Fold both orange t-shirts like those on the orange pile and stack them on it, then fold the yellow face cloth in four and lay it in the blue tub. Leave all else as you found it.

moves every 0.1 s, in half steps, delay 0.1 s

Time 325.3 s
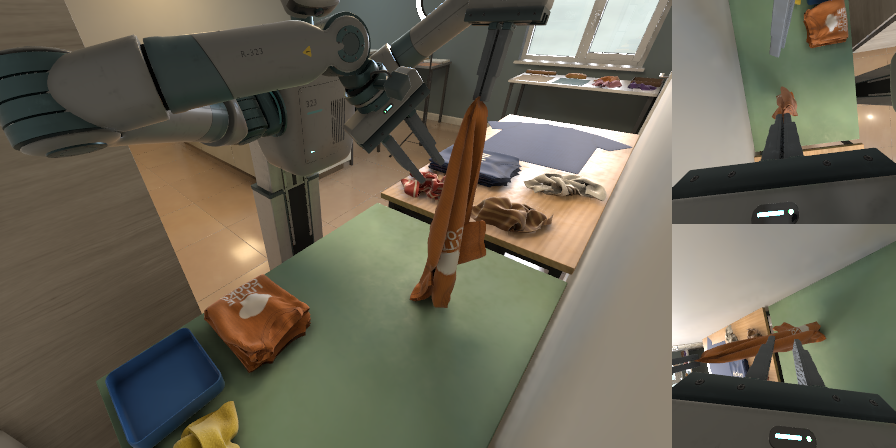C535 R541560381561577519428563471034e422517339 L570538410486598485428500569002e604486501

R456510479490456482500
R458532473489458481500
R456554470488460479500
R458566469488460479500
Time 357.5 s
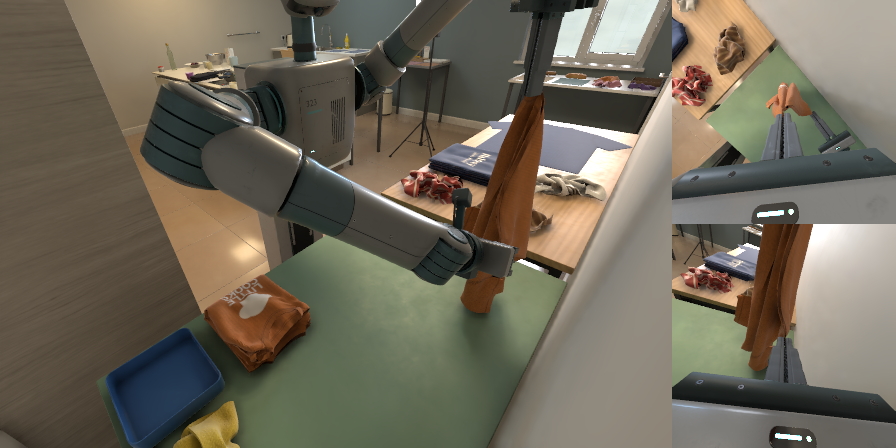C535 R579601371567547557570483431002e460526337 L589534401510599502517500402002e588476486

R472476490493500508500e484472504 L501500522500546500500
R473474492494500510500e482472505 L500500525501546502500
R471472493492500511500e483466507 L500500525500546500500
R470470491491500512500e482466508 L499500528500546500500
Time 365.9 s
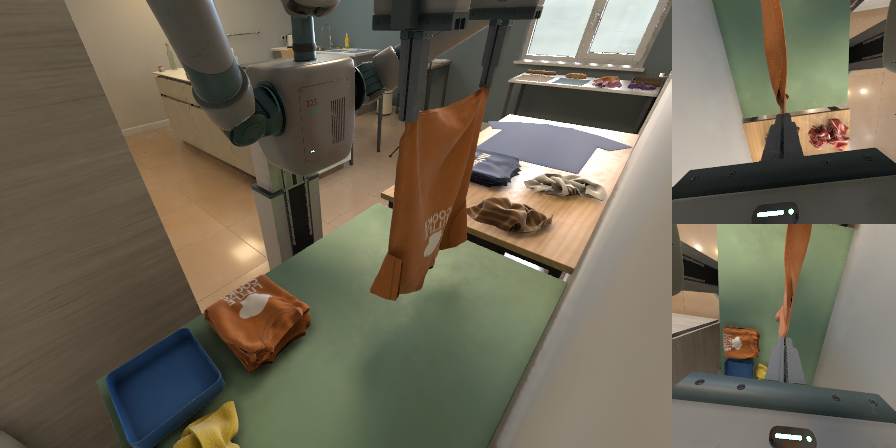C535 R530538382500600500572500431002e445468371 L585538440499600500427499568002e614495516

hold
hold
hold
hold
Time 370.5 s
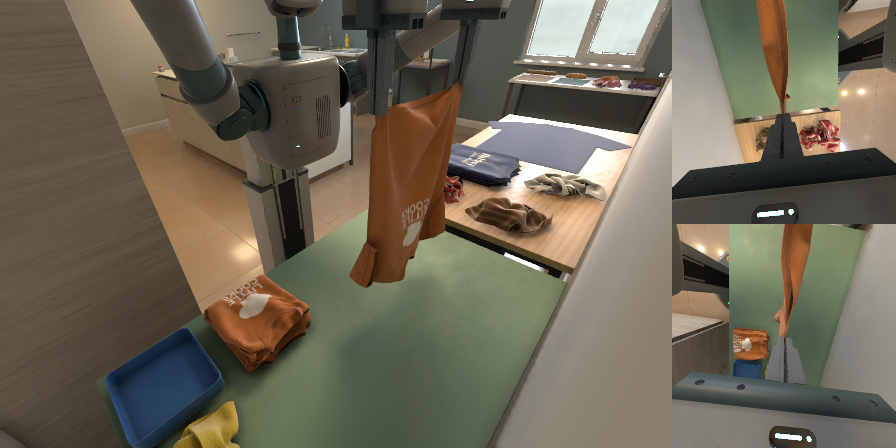C535 R518538393500600500572500431002e434468382 L573538451499600500427499568002e602495527

hold
hold
hold
hold
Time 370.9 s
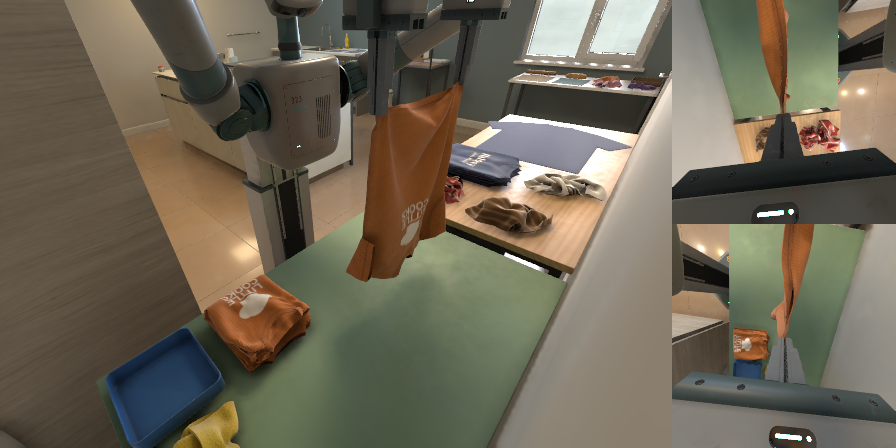C535 R518538393500600500572500431002e434468382 L573538451499600500427499568002e602495527

hold
R483500511502500504500 L488500516501500502500
R465500524505500504500 L473500533505500504500
R441502542508500507500 L453500556508500507500
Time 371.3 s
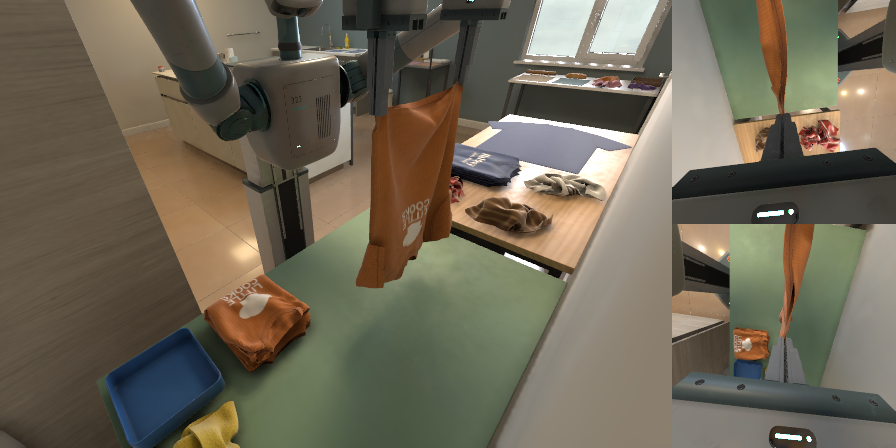C535 R518538393499600500572501431002e434468382 L573538451499600500427499568002e603495527

R423500556509500509500 L439500572510502510500
R412502564511500512500 L430500580511502512500e500496534
R410504568512500514500 L426502584511502512500
R412504572514500513500 L425502583514500513500
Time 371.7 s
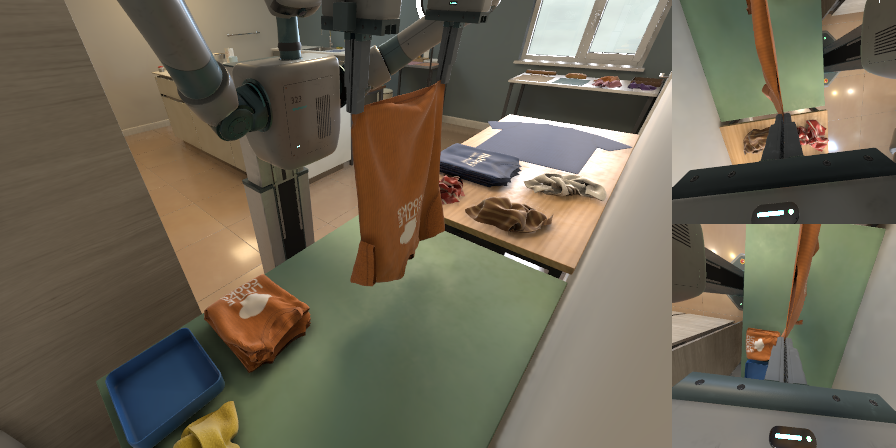C535 R506539401495600505572507431002e427468382 L564539462494600505428492569002e603495531

R413504573514500513500 L423504584514500513500
R414504575514500513500 L421504580514500513500
R416504576512500514500e462496510 L418504579511500512500e495492528
R416504576511500512500 L418504579511500512500e493490529
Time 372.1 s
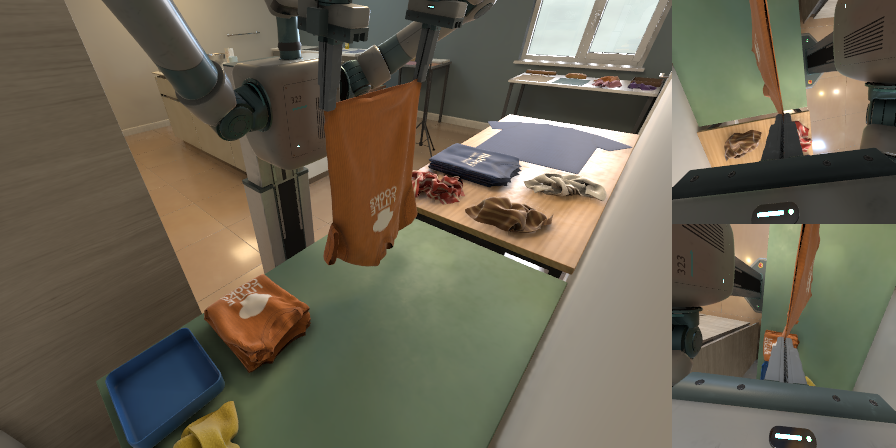C535 R493540413488599512571517432002e420468382 L552540475488599512429483568002e603494537

R417504578511500512500 L418504579511500512500e493488529
R415504579510500510500 L416504580511500512500e493490524
R417504578511500512500 L415504579511500512500e492490523
R417504578510500510500 L417504578511500512500e491490521
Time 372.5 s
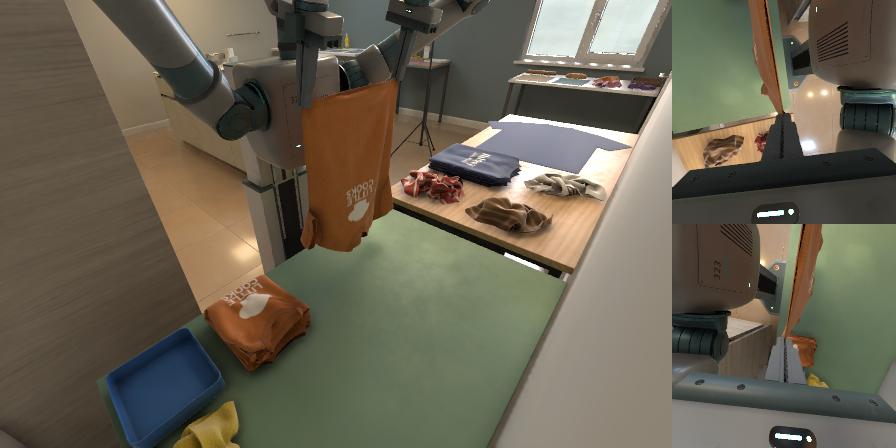C535 R480541425482597517570524433002e413467384 L539541487483597517430476567002e601492541

R421504576511500512500 L418504575511500512500e491488521
R429504569510500510500 L428504567510500510500
R441504555 L440502556508500510500
R463502536506500506500 L461500537
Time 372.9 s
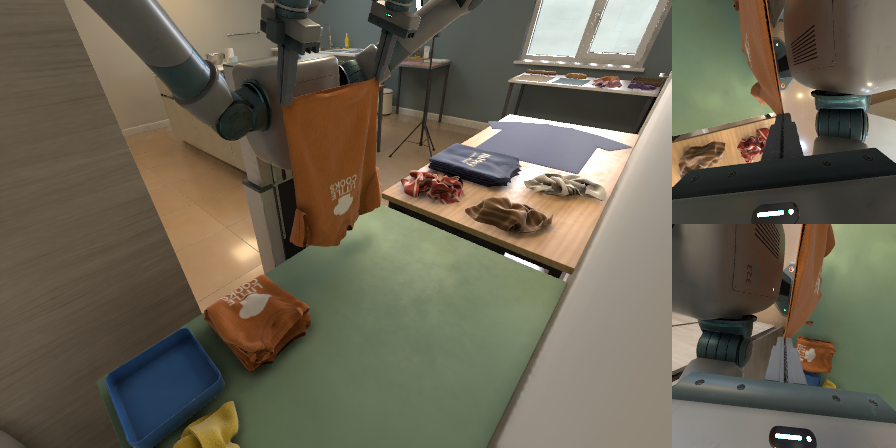C535 R468542436477595522569532434002e407466387 L527542498478595522431469565002e599489545

R480500518
hold
hold
hold
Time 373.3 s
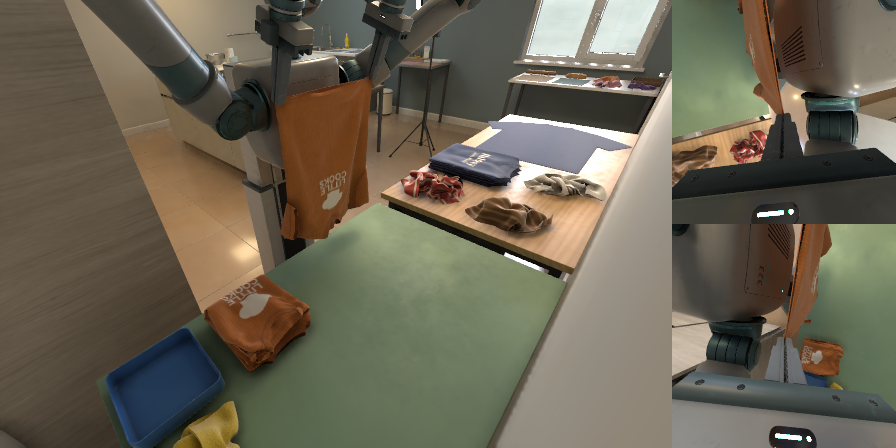C535 R464542439475594524568534435002e406466387 L524542502475594523432466565002e599489546

L496500502
hold
hold
hold
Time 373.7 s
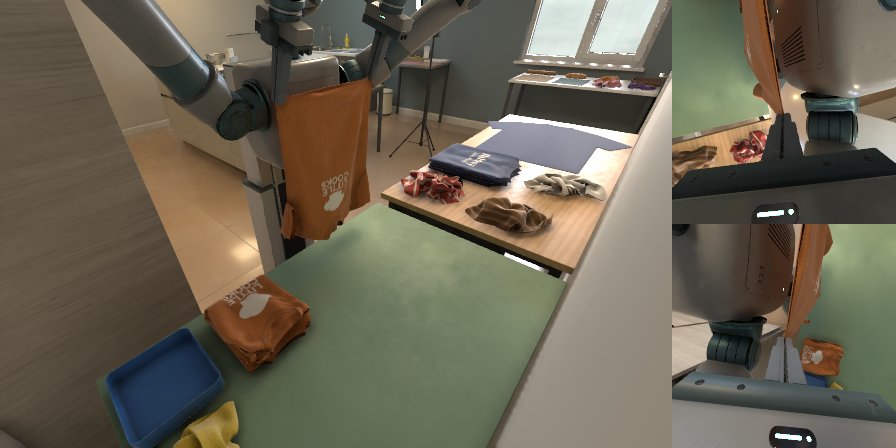C535 R464542440475594524568534435002e405466387 L524542502475594523432466565002e599489546

hold
hold
hold
hold
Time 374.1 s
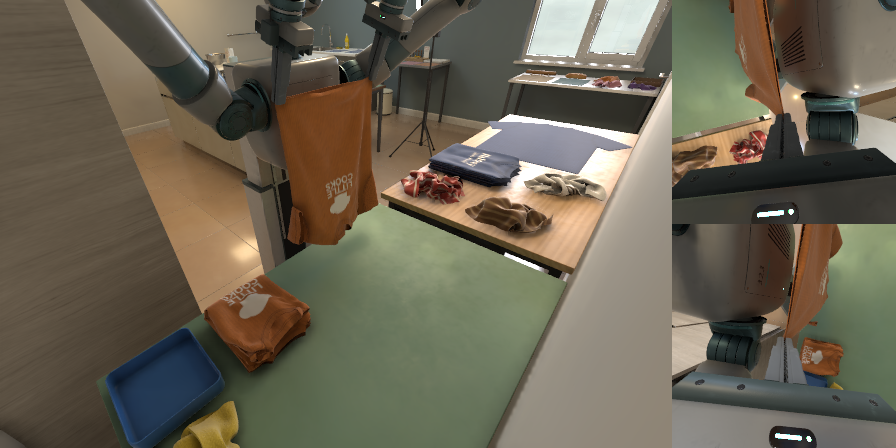C535 R464542439475594524568534435002e405466387 L524542502475594523432466565002e599489546

hold
hold
hold
hold
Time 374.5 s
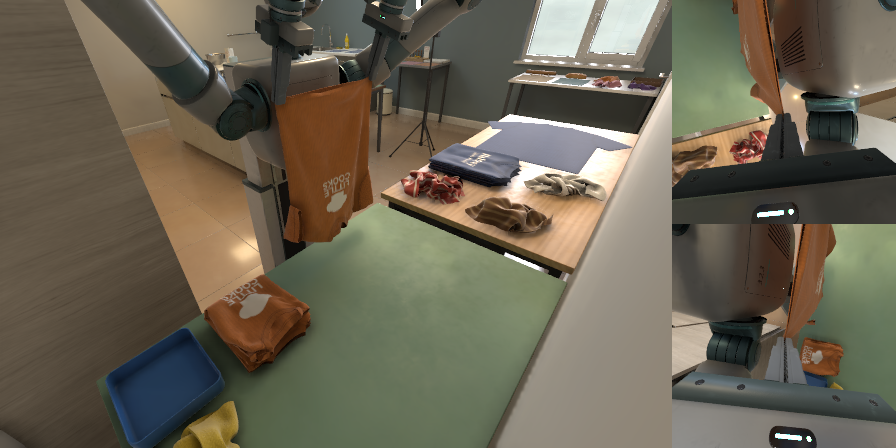C535 R464542439475594524568534435002e405466387 L524542502475594523432466565002e599489546

hold
hold
hold
hold
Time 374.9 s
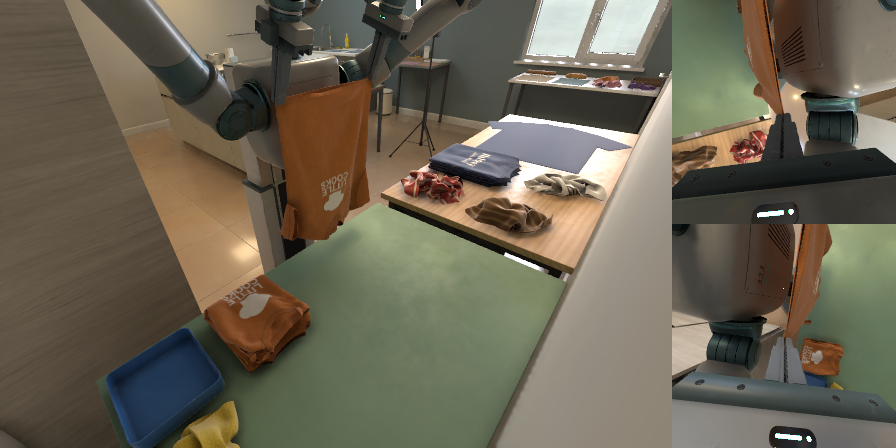C535 R464542439475594524568534435002e405466387 L524542502475594523432466565002e599489546

hold
hold
hold
hold
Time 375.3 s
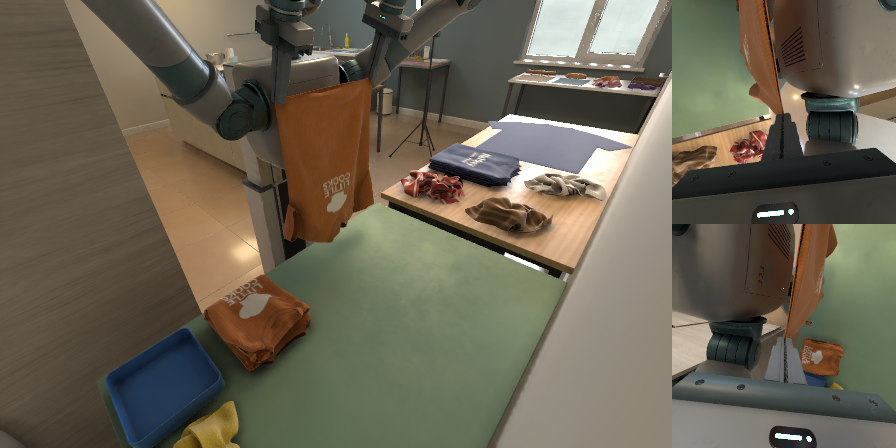C535 R464542439475594524568534435002e405466387 L524542502475594523432466565002e599489546

hold
hold
hold
hold
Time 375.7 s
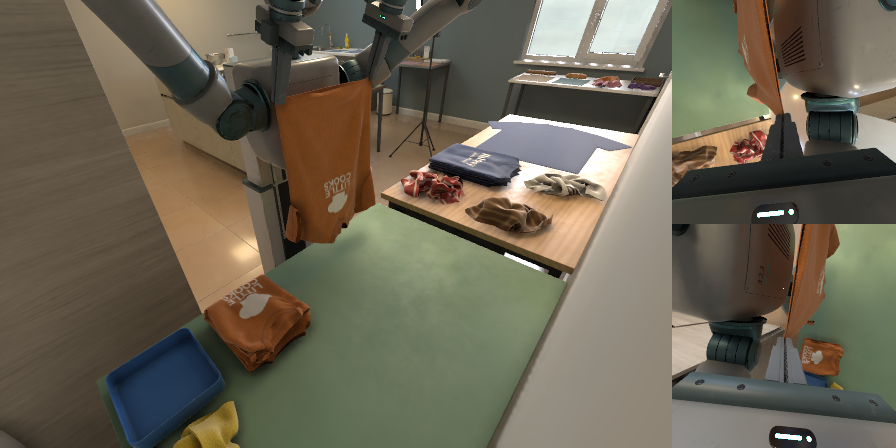C535 R464542439475594524568534435002e405466387 L524542502475594523432466565002e599489546

hold
hold
hold
hold
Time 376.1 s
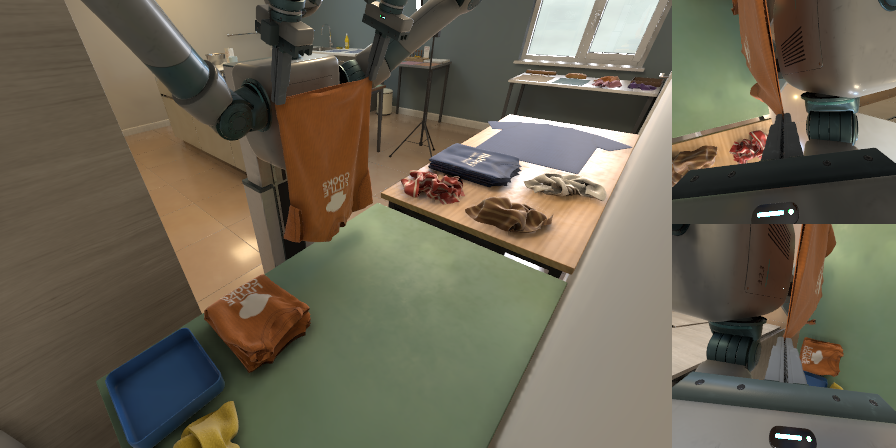C535 R464542439475594524568534435002e405466387 L524542502475594523432466565002e599489546

hold
hold
hold
hold
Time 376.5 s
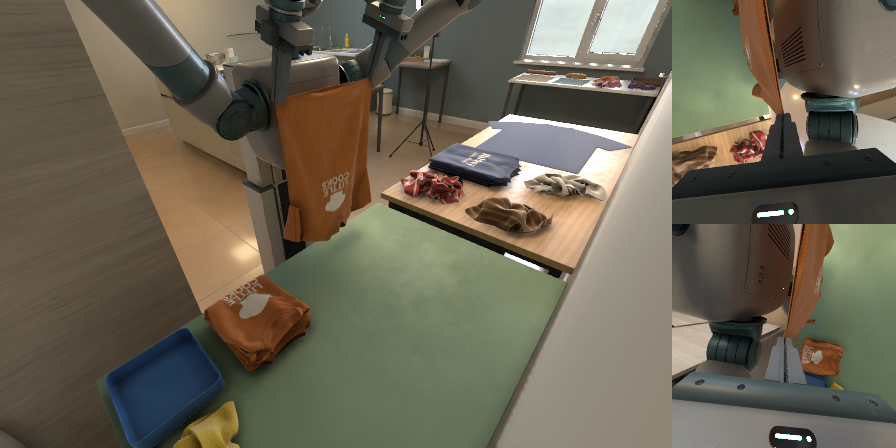C535 R464542439475594524568534435002e405466387 L524542502475594523432466565002e599489546

hold
hold
hold
hold
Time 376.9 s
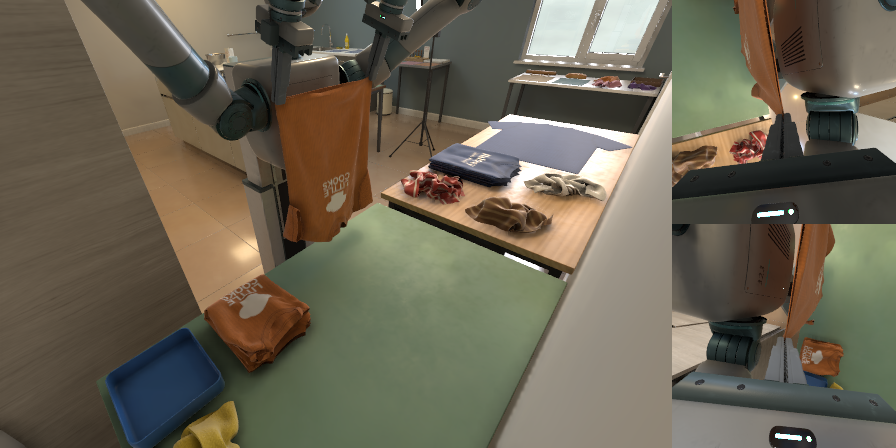C535 R464542439475594524568534435002e405466387 L524542502475594523432466565002e599489546

hold
hold
hold
hold
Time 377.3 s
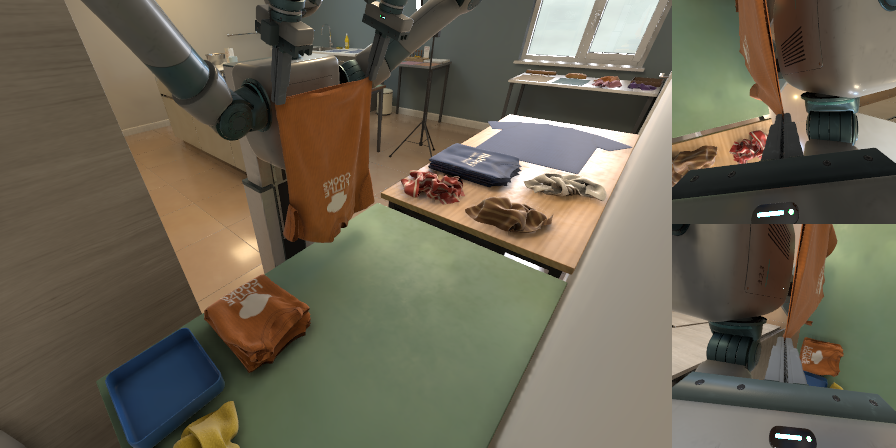C535 R464542439475594524568534435002e405466387 L524542502475594523432466565002e599489546

hold
hold
hold
hold
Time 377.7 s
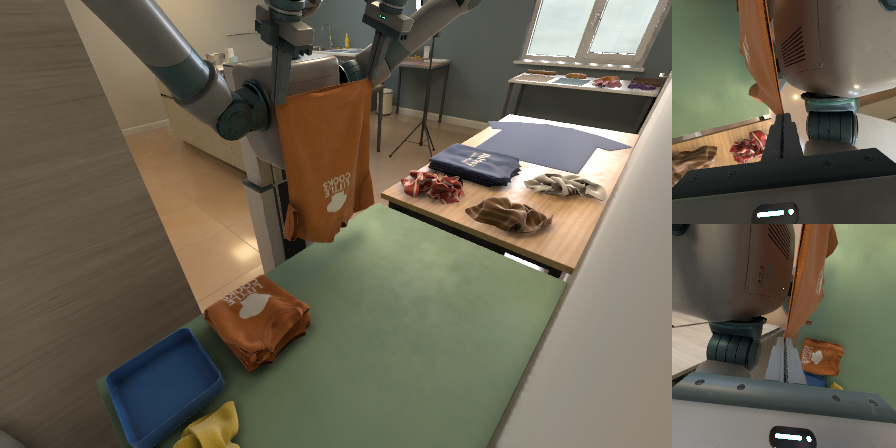C535 R464542439475594524568534435002e405466387 L524542502475594523432466565002e599489546

hold
hold
hold
hold
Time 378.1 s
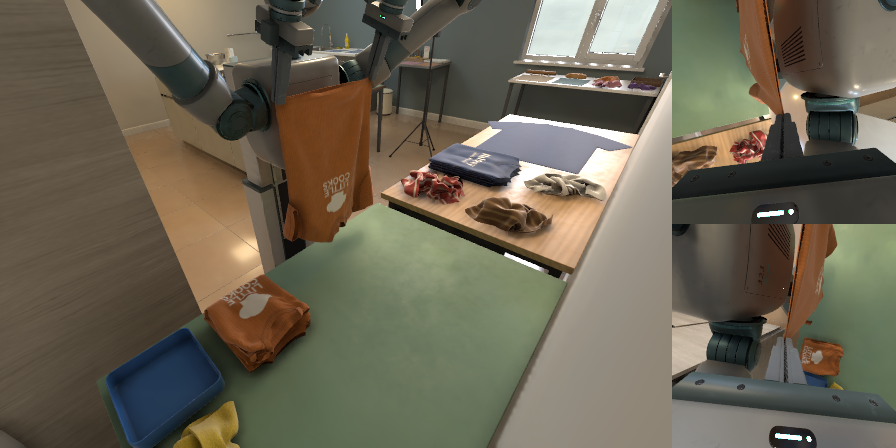C535 R464542439475594524568534435002e405466387 L524542502475594523432466565002e599489546

hold
hold
hold
hold
hold
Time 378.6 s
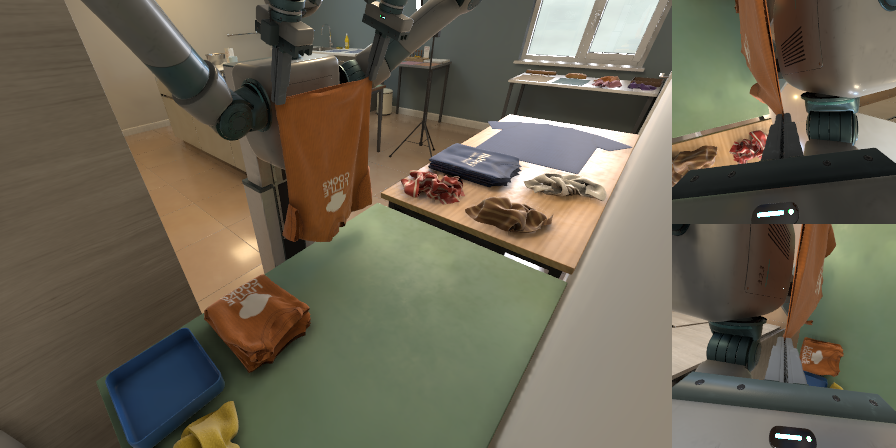C535 R464542439475594524568534435002e405466387 L524542502475594523432466565002e599489546

hold
hold
hold
hold
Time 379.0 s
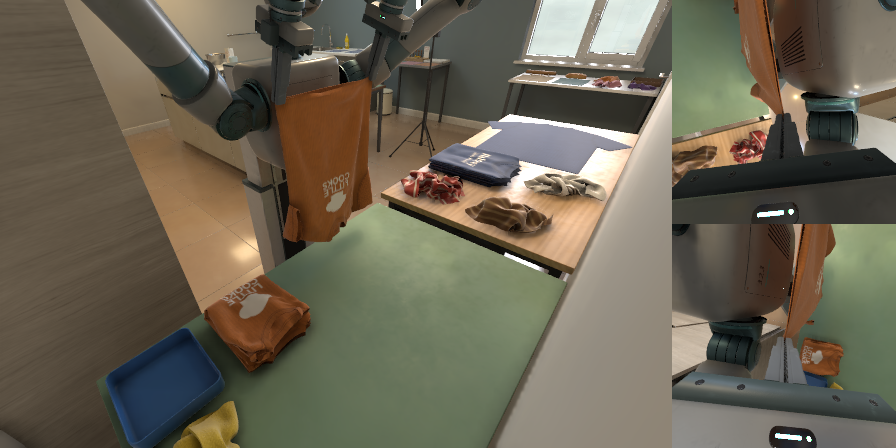C535 R464542439475594524568534435002e405466387 L524542502475594523432466565002e599489546

hold
hold
hold
hold
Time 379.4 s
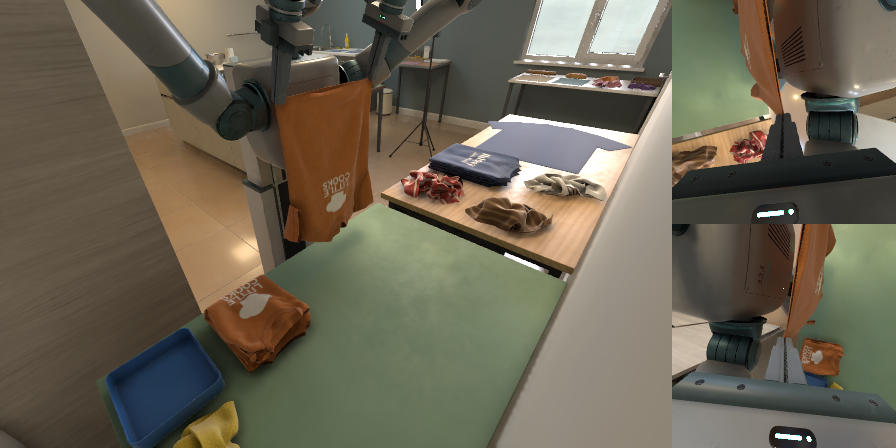C535 R464542439475594524568534435002e405466387 L524542502475594523432466565002e599489546

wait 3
R504510498 L504508498
R508520493 L508520493
R516532484499500498500 L518532483
R525536475 L527536474
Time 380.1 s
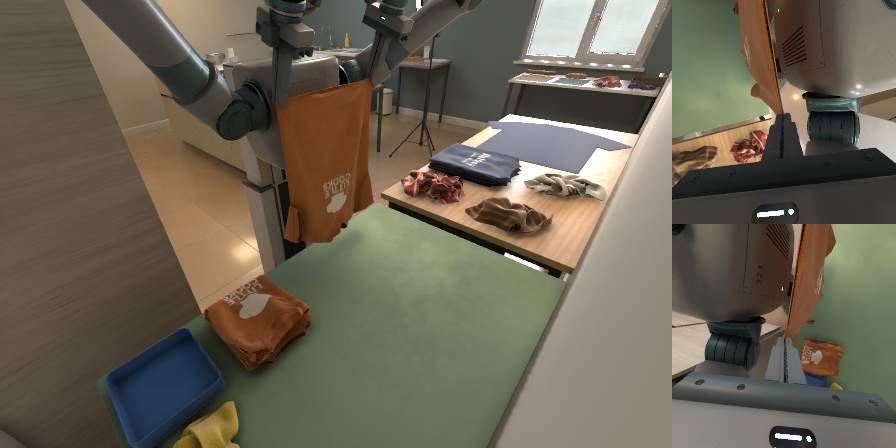C535 R465543439475594524568534435002e406467387 L524543501475594523432466565002e599490546

R534534467 L536534466
R542530461499500498500 L541530462499500498500e518526483
R545528457498500496500 L544528460498500496500e516524484
R545526457 L545528457e515524482
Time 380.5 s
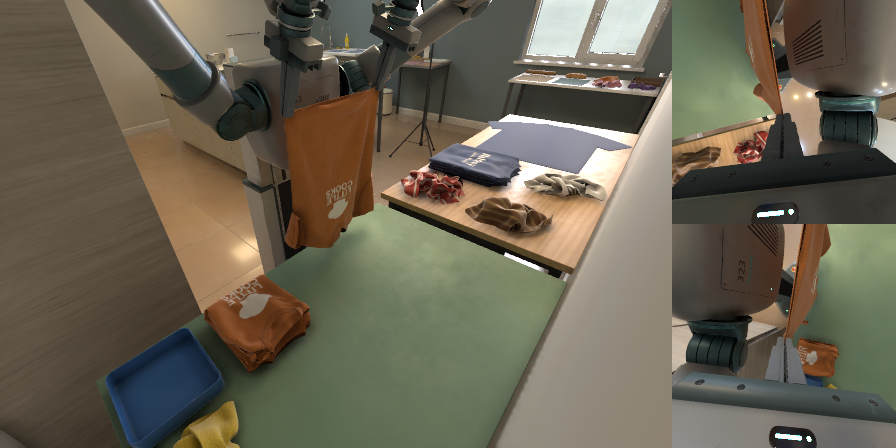C535 R470549434475594524568534435002e411468383 L529549496475594524432466565002e602494543

R543528458 L543530458e515526482
R543530458496500497500 L543532458496500497500
R541534459 L542534461
R542536461 L542534461
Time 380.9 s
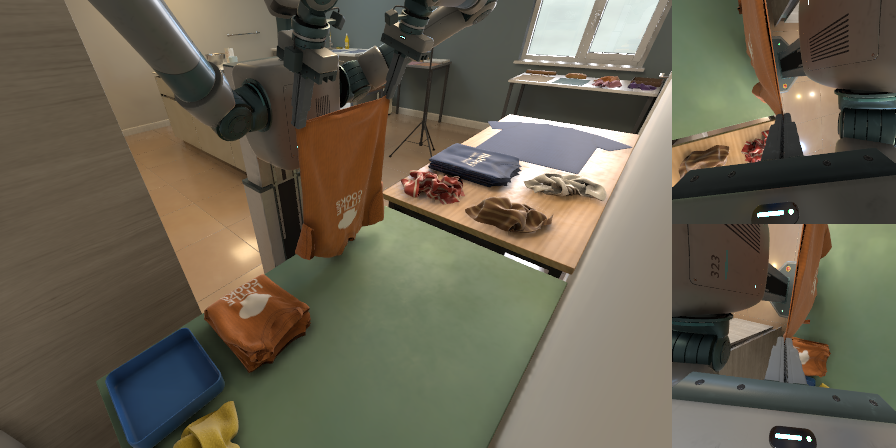C535 R477553427476594523568533435002e417470380 L537553489476594523432467565002e605498540

R541536462 L541536462
R539536463499500498500 L539538463
R534532467498500496500 L533534468498500496500
R525528475 L527528474
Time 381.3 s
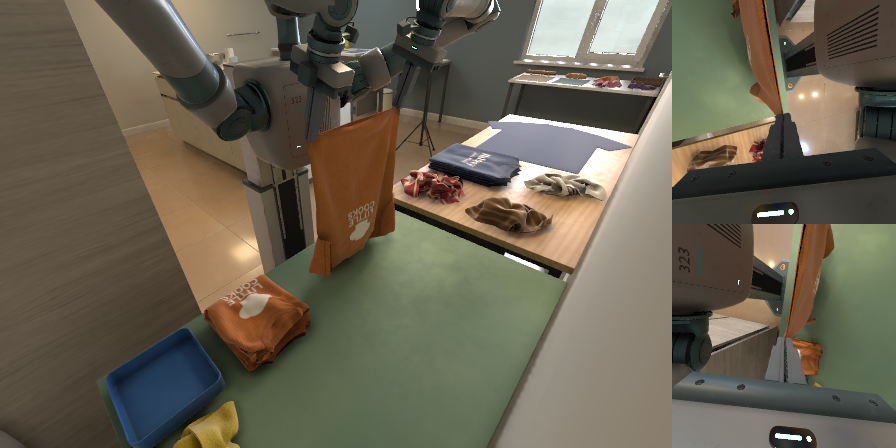C535 R484559421477595522569532435002e423473376 L543559483476595522431468565002e607503537

R515518485 L515516485
L506508494
hold
hold
